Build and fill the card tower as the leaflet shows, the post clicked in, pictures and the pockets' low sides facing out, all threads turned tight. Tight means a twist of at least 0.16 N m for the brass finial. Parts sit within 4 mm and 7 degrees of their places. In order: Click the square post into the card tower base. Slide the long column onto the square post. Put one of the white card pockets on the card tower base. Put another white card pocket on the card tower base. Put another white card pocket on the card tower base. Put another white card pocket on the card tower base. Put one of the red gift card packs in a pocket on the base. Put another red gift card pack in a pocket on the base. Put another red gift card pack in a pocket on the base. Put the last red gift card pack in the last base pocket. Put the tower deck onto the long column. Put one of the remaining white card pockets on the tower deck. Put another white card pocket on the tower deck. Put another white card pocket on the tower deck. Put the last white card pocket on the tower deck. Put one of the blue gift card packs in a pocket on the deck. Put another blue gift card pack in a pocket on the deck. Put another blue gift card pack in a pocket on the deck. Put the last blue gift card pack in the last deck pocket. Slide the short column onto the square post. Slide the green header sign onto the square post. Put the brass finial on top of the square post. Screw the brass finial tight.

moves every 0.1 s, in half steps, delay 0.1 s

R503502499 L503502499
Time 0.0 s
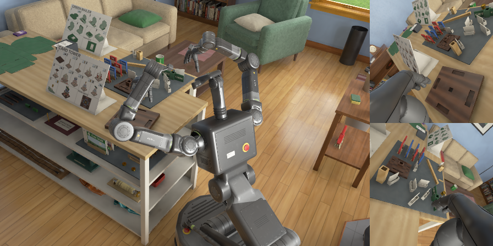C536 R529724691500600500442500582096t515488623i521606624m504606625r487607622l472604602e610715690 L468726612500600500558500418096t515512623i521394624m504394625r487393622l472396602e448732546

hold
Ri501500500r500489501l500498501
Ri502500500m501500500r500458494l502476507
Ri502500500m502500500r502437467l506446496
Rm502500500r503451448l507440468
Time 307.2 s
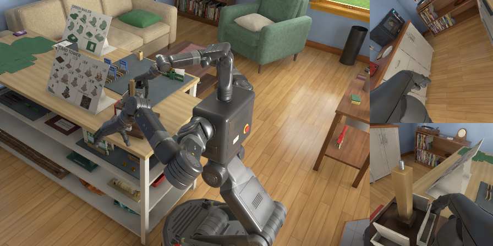C536 R455751650484589458406500535084t515498625i523596625m506597625r490541566l479539560e561705687 L446719510500600500600500493096t515512623i521394624m504394625r487393622l472396602e513686442

R501462503
R501464503
R501466503
R502474501
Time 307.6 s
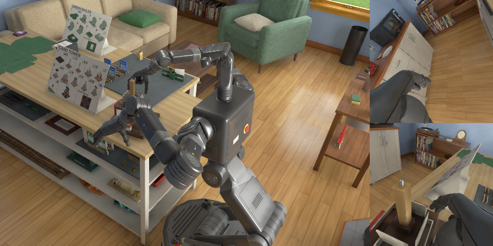C536 R455743651484589458406500535084t515498625i523596625m506597625r490541566l479539560e562703687 L446719510500600500600500493096t515512623i521394624m504394625r487393622l472396602e513686442

R502486501
hold
hold
hold
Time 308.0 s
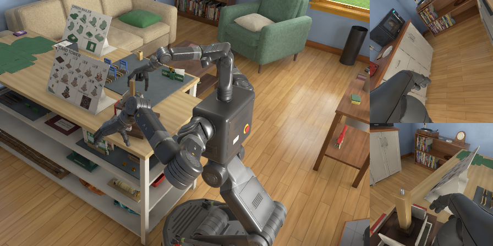C536 R455739651484589458406500535084t515498625i523596625m506597625r490541566l479539560e562701687 L446719510500600500600500493096t515512623i521394624m504394625r487393622l472396602e513686442

R509506515500504500500t500502500i500497500m500497500
R518510533501510498500t500507500i500491500m500492500e523496506
R531516556501516498500t500511500i500488500m500488500e537498510
R540518571503522499500t500510500i500488500m500488500e553500513
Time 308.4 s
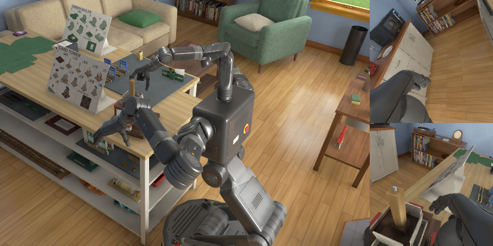C536 R457740655483589459408500539073t515502625i523590625m506591625r490541566l479539560e564701687 L446719510500600500600500493096t515512623i521394624m504394625r487393622l472396602e513685442

R548524588503526499500t500510500i500488500m500488500e561506515
R552524597503528499500t500510500i500488500m500488500e567506513
R555526600503530497500t500510500i500488500m500488500
R556524598503530497500t500509500i500488500m500488500
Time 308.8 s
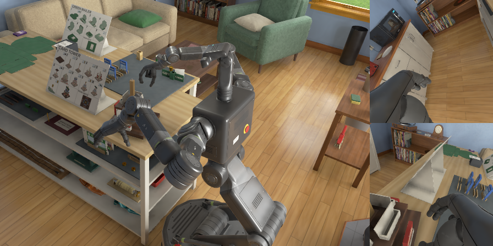C536 R467745672476590464416500554044t515515625i523574625m506575625r490541566l479539560e575702690 L446719510500600500600500492096t515512623i521394624m504394625r487393622l472396602e513686442

R555526600503530497500t500510500i500495500m500489500
R555528600503530497500t500511500i500495500m500494500
R553528601503530497500t500502499m500499499e546510501
R553526599502530496500t501505498i500493499m500496498r500500499l500501499e542506500
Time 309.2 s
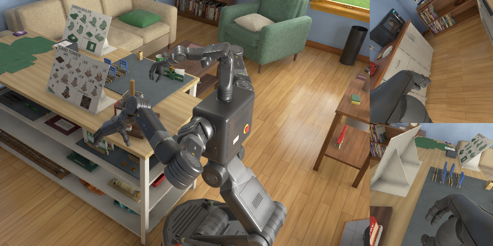C536 R477749692471591471429500570022t515527625i524565626m506564626r490541566l479539560e587705691 L446719510500600500600500493096t515512623i521394624m504394625r487393622l472396602e513686442

R554524602502530496500t500504500i500498500m500499500r500499500l500501500e536506499
R555526600502530496500t500504500i500499500m500499500e534506498
R553526599503530497500t501507498i500498499m500498499r500500498l500500498
R553526599503530497500t500499500i500501500m500501500r500501500l500499500
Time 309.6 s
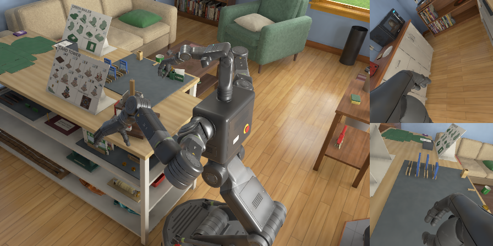C536 R488754713468592478445500583016t515531624i524561625m506562625r490540566l479540559e594707691 L446719510500600500600500493096t515512623i521394624m504394625r487393622l472396602e513686442

R553528599502530496500t500499501m500501501r500500501
R552526599502530496500
R552526599502530496500
R553524599502530496500e500500500
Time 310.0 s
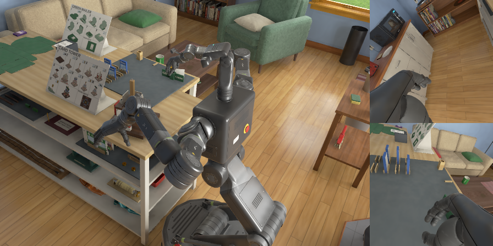C536 R498759733466593486463500593016t515531624i524562625m506563625r490540566l478539559e598709691 L446719510500600500600500493096t515512623i521394624m504394625r487393622l472396602e513685442

R553526599502530496500
R552524599503530495500
R552526599503530495500
R550526598502530496500
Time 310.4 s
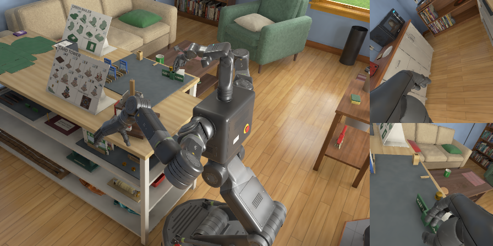C536 R509764753467594494483501598016t515531624i524562625m506563625r490540566l478538559e597710691 L446719510500600500600500493096t515512623i521394624m504394625r487393622l472396602e513685442

R547524590502528496500
R541520578502524496500
R530516560501518498500
R521512540501512498500
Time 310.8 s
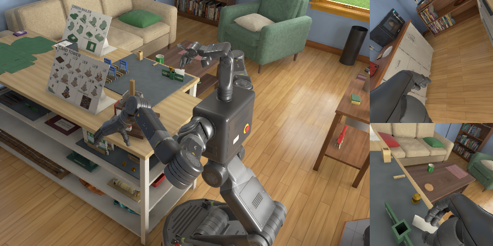C536 R518768770469595500500500600016t515531624i524562625m506563625r490540566l478538559e591713692 L446719510500600500600500493096t515512623i521394624m504394625r487393622l472396602e513685442

R511506523
hold
hold
hold
hold
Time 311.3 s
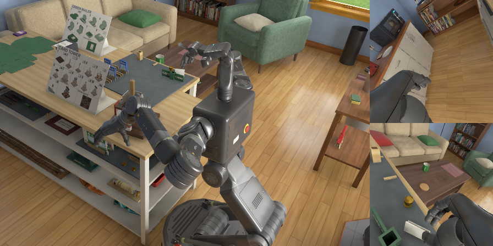C536 R520769774469595501504500600016t515531624i524562625m506563625r490540566l478538559e587714692 L446719510500600500600500493096t515512623i521394624m504394625r487393622l472396602e513685442

R500512500500502500500e498494499
R501522498500504500500
R499532497
R498534499
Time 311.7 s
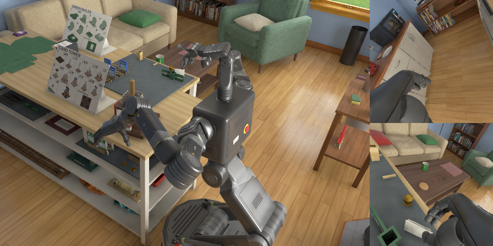C536 R520771774469595502506500600016t515531624i524562625m506563625r490540566l478538559e587713692 L446719510500600500600500492096t515512623i521394624m504394625r487393622l472396602e513686442

R500534500
R500528500
hold
hold
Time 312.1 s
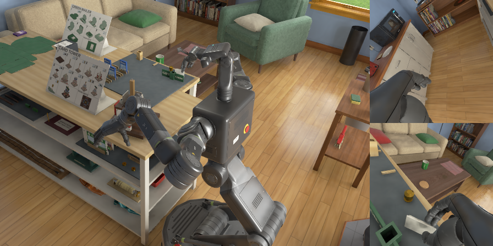C536 R520777774469595502506500600016t515531624i524562625m506563625r490540566l478538559e586716692 L446719510500600500600500493096t515512623i521394624m504394625r487393622l472396602e513686442

R500502500
Rt500506500i500495500m500495500
hold
Rt500506500i500495500m500495500
Rt500505500i500495500m500495500
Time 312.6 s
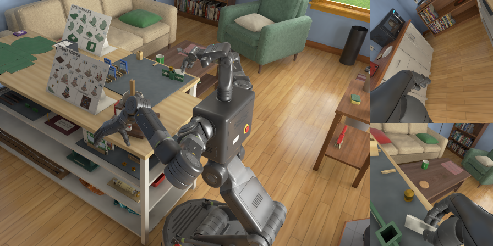C536 R520777774469595502506500600007t515536625i524558625m506558625r490540566l478538559e586716692 L446719510500600500600500493096t515512623i521394624m504394625r487393622l472396602e513686442

Rt500505500i500495500m500495500
Rt500505500i500495500m500495500
Rt500503499i500499499m500499499
Rt501508497i499497499m500498498r500501498l501501499
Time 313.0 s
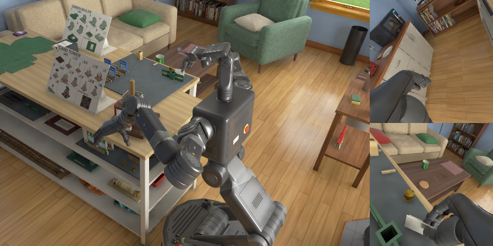C536 R520777774469595502506500600000t515539625i524554626m506554626r490540566l478538559e586716692 L446719510500600500600500493096t515512623i521394624m504394625r487393622l472396602e513686442

Rt501512495i498496498m499496497r500500497l501501497
Rm499495497r500500497
Rt501511496i499493497m499493497r500500497l501500497
Rr500500497
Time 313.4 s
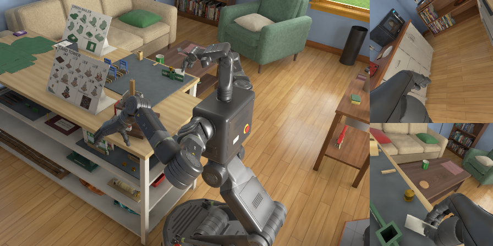C536 R520777774469595502506500600000t515541624i523554626m506554625r490540563l479539557e586716692 L446719510500600500600500493096t515512623i521394624m504394625r487393622l472396602e513686442

Rm500494498r500500497l500500498
Rt501512496r500500497l500500498
hold
R498502499r500501497l500501498
hold
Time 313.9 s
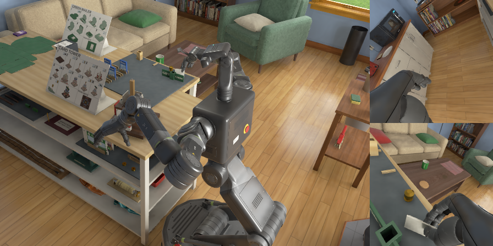C536 R520777774469595502506500600000t515540624i524553625m506554625r490540559l479539554e586716692 L446719510500600500600500493096t515512623i521394624m504394625r487393622l472396602e513686442

R499502497
Rr500501499l500501499
hold
hold
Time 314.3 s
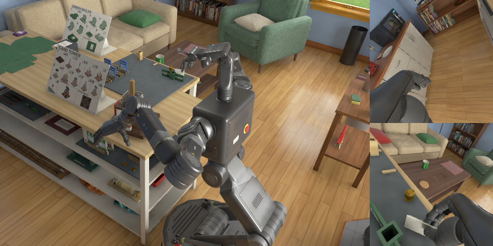C536 R520777774469595502506500600000t515540624i524553625m506554625r490541557l478541552e586716692 L446719510500600500600500493096t515512623i521394624m504394625r487393622l472396602e513686442

R500484500r499501499l500501499
R500464500
R500434500
R501412498
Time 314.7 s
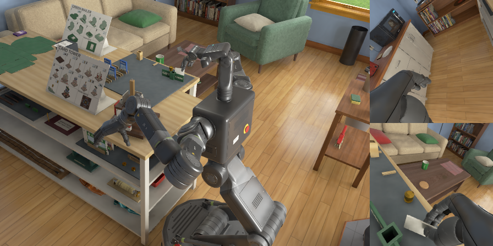C536 R520774774469595502506500600000t515540624i524553625m506554626r490542556l478542551e587715692 L446719510500600500600500493096t515512623i521394624m504394625r487393622l472396602e513686442

R500394496
R502384492e510452498
R501382487e511452494
R502382481e511452494
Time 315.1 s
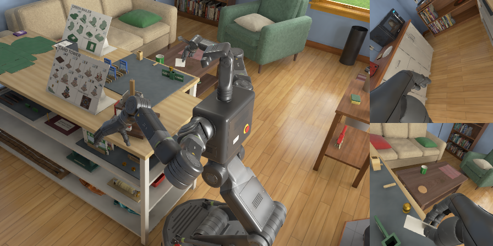C536 R520754773469595502506500600000t515540624i524553625m506554626r489542556l478542551e589708692 L446719510500600500600500493096t515512623i521394624m504394625r487393622l472396602e513686442

R504386471e514458493
R507386461e519458493
R512396446e533468491
R513406433e540474490
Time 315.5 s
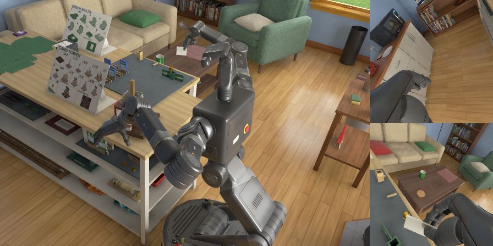C536 R521731768469595502506500600000t515540624i524553625m506554626r489542556l478542551e592699690 L446719510500600500600500493096t515512623i521394624m504394625r487393622l472396602e513686442

R515432423e544482491
R515452419e546488490
R514478432
R510492450
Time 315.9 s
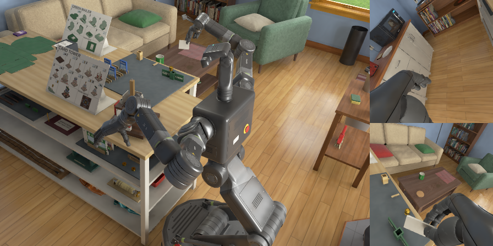C536 R524715754469595502506500600000t515540624i524553625m506554626r489542556l478542551e601695688 L446719510500600500600500492096t515512623i521394624m504394625r487393622l472396602e513686442

R504502473
hold
hold
hold
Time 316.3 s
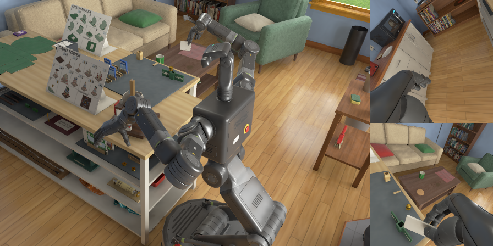C536 R525714747469595502506500600000t515540624i524553625m506554626r489542556l478542551e605696688 L446719510500600500600500493096t515512623i521394624m504394625r487393622l472396602e513686442

R500504500
B499499502
B498497506
B495494513
